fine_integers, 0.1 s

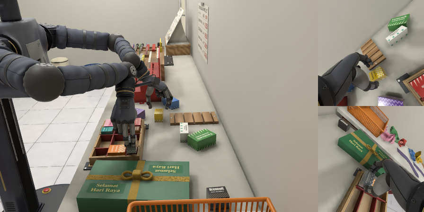R 499 -278 81, -1 1 -100, 2 -100 -1, 43, tips 15 17 124, 25 75 125, 6 75 125, -10 43 55, -22 42 50. L 582 35 66, 0 0 -100, -100 5 0, 55, tips 15 -12 125, 24 -82 126, 6 -81 126, -10 -40 66, -22 -39 60. Base. Camera 629 -1097 535, -4 92 -38, 100 2 -4
49947,-27765,8081,-31360,-266,170,4334,1545,1709,12433,2456,7540,12526,633,7548,12492,-1005,4329,5537,-2187,4189,5045,58197,3514,6581,-21647,22762,36,5482,1505,-1168,12459,2410,-8153,12554,642,-8146,12560,-1017,-4047,6620,-2151,-3865,5992,0,0,0

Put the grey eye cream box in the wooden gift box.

49958,-27768,6963,-31347,-263,227,2844,2079,6309,10630,2182,5173,11909,586,5283,11662,-1019,4358,5519,-2145,4188,5042,58208,3530,6569,-21651,22765,41,5493,1491,-1181,12460,2426,-8177,12551,640,-8144,12557,-1021,-4055,6560,-2124,-3860,5995,7,-3,2
